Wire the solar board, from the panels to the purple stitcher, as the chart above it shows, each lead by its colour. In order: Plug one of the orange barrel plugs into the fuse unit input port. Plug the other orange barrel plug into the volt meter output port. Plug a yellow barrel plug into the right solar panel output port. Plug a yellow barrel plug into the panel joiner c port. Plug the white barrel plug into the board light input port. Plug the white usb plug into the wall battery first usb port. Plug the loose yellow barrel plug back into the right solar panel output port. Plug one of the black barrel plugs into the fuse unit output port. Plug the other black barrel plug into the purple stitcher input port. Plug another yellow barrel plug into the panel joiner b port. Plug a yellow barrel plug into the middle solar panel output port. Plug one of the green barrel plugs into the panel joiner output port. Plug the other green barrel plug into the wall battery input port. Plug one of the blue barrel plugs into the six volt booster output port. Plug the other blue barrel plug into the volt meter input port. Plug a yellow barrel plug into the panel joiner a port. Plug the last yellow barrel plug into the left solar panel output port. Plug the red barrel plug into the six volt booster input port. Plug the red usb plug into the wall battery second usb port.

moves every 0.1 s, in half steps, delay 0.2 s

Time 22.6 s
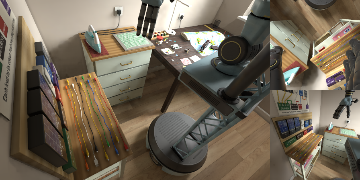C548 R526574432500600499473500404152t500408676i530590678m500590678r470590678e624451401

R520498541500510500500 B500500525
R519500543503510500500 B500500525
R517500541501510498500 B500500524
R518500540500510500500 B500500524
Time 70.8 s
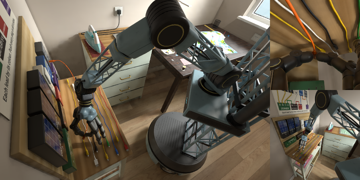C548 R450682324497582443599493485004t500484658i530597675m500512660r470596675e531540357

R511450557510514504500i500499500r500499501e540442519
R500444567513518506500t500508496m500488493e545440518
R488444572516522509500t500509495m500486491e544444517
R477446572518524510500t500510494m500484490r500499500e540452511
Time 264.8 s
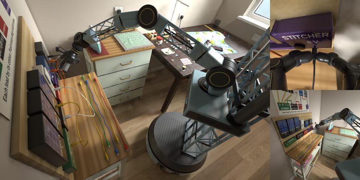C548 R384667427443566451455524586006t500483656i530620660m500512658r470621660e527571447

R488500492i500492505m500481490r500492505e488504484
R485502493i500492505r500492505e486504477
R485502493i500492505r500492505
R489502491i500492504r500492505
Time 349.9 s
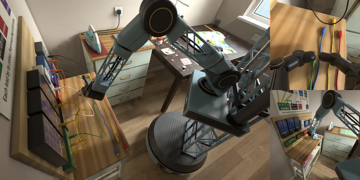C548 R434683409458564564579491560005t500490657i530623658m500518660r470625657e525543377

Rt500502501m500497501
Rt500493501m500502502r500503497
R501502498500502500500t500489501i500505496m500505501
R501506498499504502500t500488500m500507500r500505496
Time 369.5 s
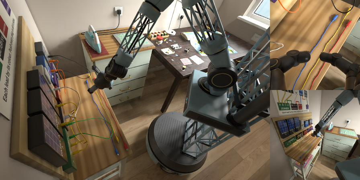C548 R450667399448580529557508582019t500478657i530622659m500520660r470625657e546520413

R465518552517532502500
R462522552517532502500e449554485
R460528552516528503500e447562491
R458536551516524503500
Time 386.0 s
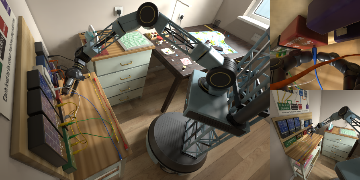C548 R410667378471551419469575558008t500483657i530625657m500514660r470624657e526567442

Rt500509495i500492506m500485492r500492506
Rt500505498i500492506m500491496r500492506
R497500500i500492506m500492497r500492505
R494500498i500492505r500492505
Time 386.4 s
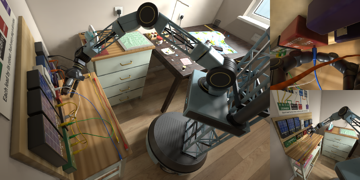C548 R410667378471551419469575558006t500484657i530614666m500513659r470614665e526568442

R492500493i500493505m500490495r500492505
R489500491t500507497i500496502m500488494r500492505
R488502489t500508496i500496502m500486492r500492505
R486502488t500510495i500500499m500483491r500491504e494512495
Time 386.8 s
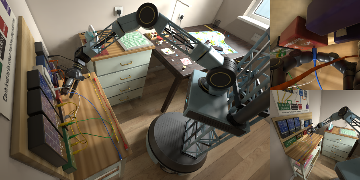C548 R409667378471551419469575558006t500483657i530607671m500513659r470605671e525568441

R489502491t500511494m500482489r500493503
R491502492t500512494m500480489r500495502
R492502493
R498502499
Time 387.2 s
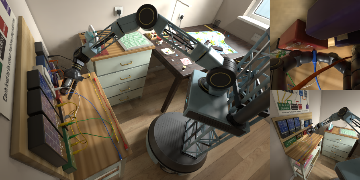C548 R408667377471551419469575558005t500484656i530601675m500512658r470596675e525570441

R503500503
R505500504
R505500504t500511495m500482490
Rt500509496i500506496m500485492r500499501
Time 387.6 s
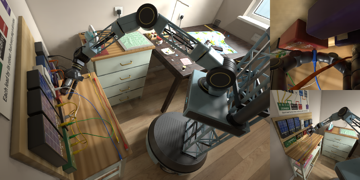C548 R408667377471551419469575558005t500484657i530601674m500512659r470595676e525569441

Rt500511494m500482490
Rt500513493m500480488
Ri500506496
Rr500501499
R502500501t500509495m500485491r500508496
R500500500t500501498i500513492m500497497r500517491
R502500501t500496500i500519487m500505500r500522487
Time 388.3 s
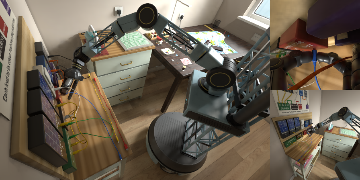C548 R408667377471551419469575558005t500484657i530602674m500512659r470594676e525569441

R506500502t500496501m500506501r500519487
R507500504t500496501m500506501r500514489
R506500505m500503501r500509492
R503500503t500499500i500505496m500501500
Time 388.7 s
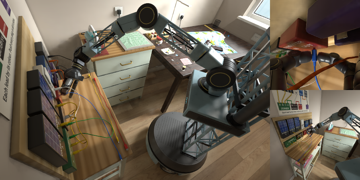C548 R409667377471551419469575558012t500481657i530615665m500516659r470615665e525569442

Ri500505496r500503498
Ri500505496
Ri500504496r500501500
Rr500501499
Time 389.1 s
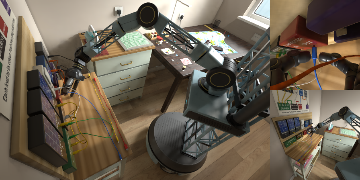C548 R410667378471551419469575558017t500479658i530620661m500519660r470624658e526568442

Rt500504500m500497500
Rt500505500m500495500r500501499
Rm500495500
Rt500501500m500495500
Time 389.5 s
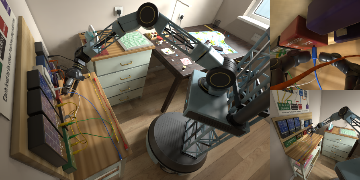C548 R410667378471551419469575558016t500479658i530624657m500518660r470624657e526568442

Rt500499500m500499500
Rt500504497i500497503m500492495r500497503
Rt500509495i500493506m500485491r500493506
Rt500510494i500493506m500485491
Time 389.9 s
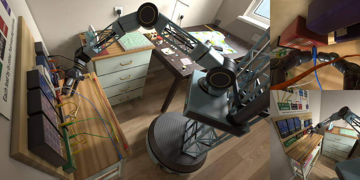C548 R410667378471551419469575558009t500482658i530624657m500514661r470624657e526568442

Rt500509496i500492506m500486493r500492506
R497500500t500509496i500492506r500492506
R494500498t500510495i500492506m500486492r500492506
R492500493i500492505m500485491r500492505
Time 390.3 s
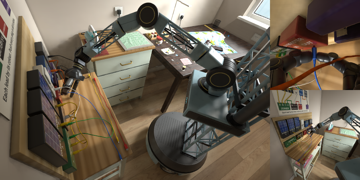C548 R410667378471551419469575558006t500483657i530616664m500512659r470616664e526568442

R491500492t500511494i500492505m500483490r500492505
R487502491t500512494i500492505m500481489r500493504
R484502488i500492505r500492504
R482502487i500493504
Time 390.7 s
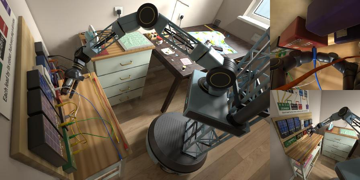C548 R409667377471551419469575558005t500484656i530606671m500512658r470606671e525569441

R486504488i500496502m500481489r500494503
Ri500498501r500494503
R494502495
R498500499i500498501
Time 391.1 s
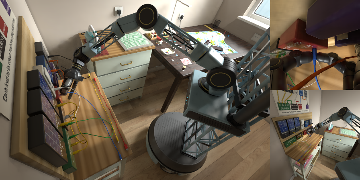C548 R408668377471551419469575558005t500484656i530599675m500512658r470599675e525569441

R502500501
R503500503
R503500503
hold
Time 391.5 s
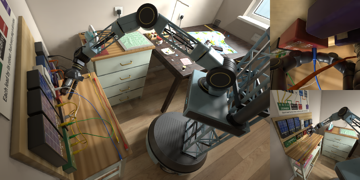C548 R408667377470551419469575558005t500484656i530598676m500512658r470595676e525569441

hold
Rt500511494i500502499m500482490r500502499
R500500500t500504497i500513492m500492495r500514492
Rt500497501i500517490m500504500r500524486
R502498501t500494501i500522485m500508501r500522486
R507498504t500494501i500516489m500508501r500516489
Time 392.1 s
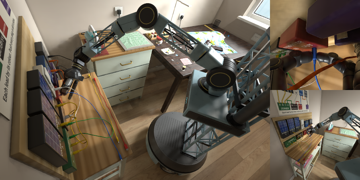C548 R408667377471551419469575558006t500483657i530604672m500513659r470602673e525569441

R515498507t500495501i500511491m500506501r500506495
R524496515t500498500m500502500r500505496
R536494523r500504496
R549492526t500501500r500502498
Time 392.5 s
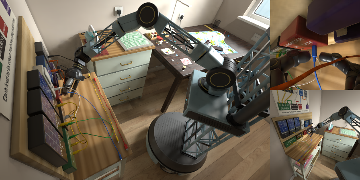C548 R411667378471551419469575558020t500477658i530623659m500521660r470622660e527566443

R557490529i500503497r500503497e537468537
R563486531e542462540
R569486534503498500500r500504496e546456535
R573482532506498502500
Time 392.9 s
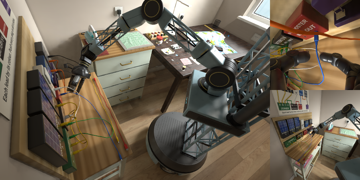C548 R420666383470551419470575558020t500477658i530623659m500521660r470622660e533561449

R573482529506498502500
R558484522504498501500r500503497
R538490514503498500500
R517496504r500503497
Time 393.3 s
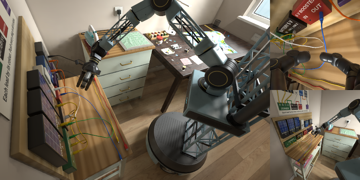C548 R435662390469553421468573561019t500478658i530623659m500521660r470622660e544551456

R506498502500500500500
hold
hold
R507500495500500497500r500503497
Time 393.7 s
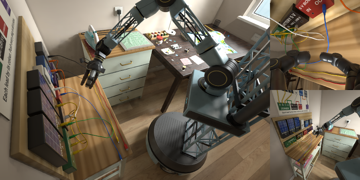C548 R440661392469554421468572562019t500478658i530623659m500521660r470621660e547547457

R516498490501502493500
R529494482502504486500
R541490475501506480500r500503497
R554490465501506474500
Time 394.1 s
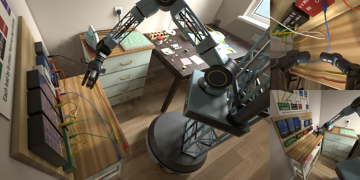C548 R442661391470554422470573562019t500478658i530623659m500521660r470620661e548545456

R564488460501508469500r500503497
R563490452503510466500r500503497
R559494448505510464500r500503497
R551500441505510464500r500503497
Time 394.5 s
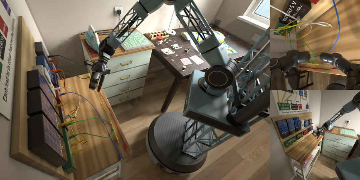C548 R453659385476560423488576563019t500478658i530623659m500521660r470619662e550535449

R543504439505512464500
R537506437506512466500
R535508435506512466500
R534510434508512467500
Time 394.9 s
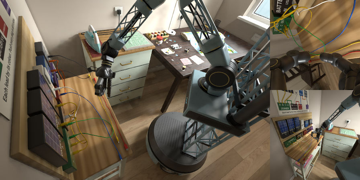C548 R465659371487567427517574565019t500478658i530623659m500521660r470616664e549524431

R534510434508512467500
R534508434508512467500
R532508435509514468500
R532510435509514468500e489492440
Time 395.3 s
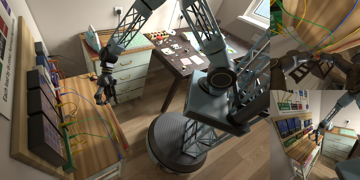C548 R472661358496572431538565566019t500478658i530623659m500521660r470616665e547522420

R534510434509514468500e487496441
R532512435511514469500e489496437
R534510434511514469500
R534510434512514468500
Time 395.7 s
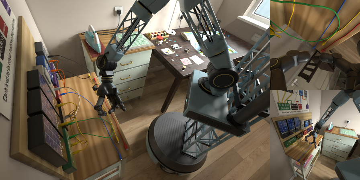C548 R480663342508576436562547563019t500478658i530623659m500521660r470616665e544520403

R532510435513516469500
R532512435512516471500
R531516437511514472500
R528526440511512475500
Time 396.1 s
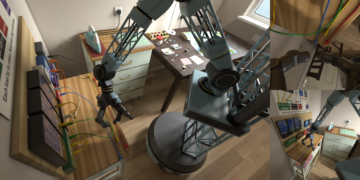C548 R487665330517578440576528558019t500478658i530623659m500521660r470616665e543520393

R526536440511510478500
R525548444510510479500
R521554449509510484500
R516550458508508488500
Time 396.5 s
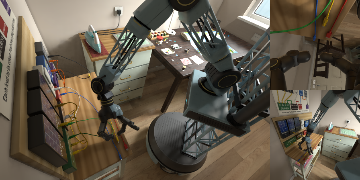C548 R494672315528579445586506551019t500478658i530623659m500521660r470616665e538526377

R513540466505506491500
R508528475504504493500
R505518486
R504508493
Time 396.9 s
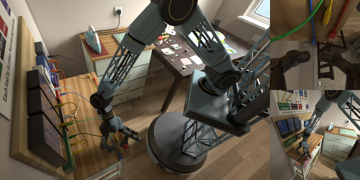C548 R497681307532578447588496547019t500478658i530623659m500521660r470616665e534531371

hold
hold
R503506497
R507512492
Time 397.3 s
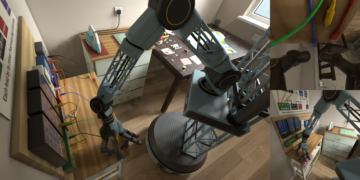C548 R498684305533578447589494546019t500478658i530623659m500521660r470616665e533533369

R510522485
R510528482500502500500
R509530484
R508528488
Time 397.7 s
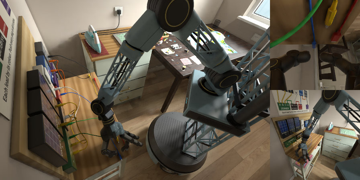C548 R499687302533578447589494546019t500478658i530623659m500521660r470616665e531536368

R505522494
R503518497e490514505
R501514498
R500508500
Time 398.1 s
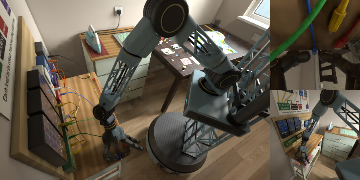C548 R500693300532578447589494545019t500478658i530623659m500521660r470616665e529539367

R502506501
Rt500499501
Rt500499502
hold
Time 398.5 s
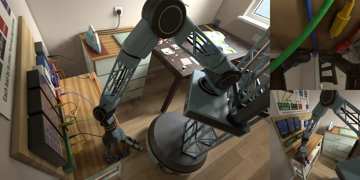C548 R500694300532578447589495545019t500478657i530623659m500521660r470616665e528540368

Rt500500502i500502498m500499501r500509492
R500506503t500504501m500495500
R500508503
R502510501m500495500
R503512503t500503501m500495500
Rm500495500
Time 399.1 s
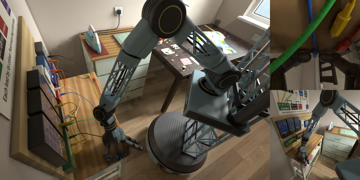C548 R500694300532578447589495545012t500481657i530622660m500517660r470620661e528540368

Rm500495500
Rt500503501m500495500
R505510504t500499501m500499499
R505504504t500503499i500501499m500492495r500503498
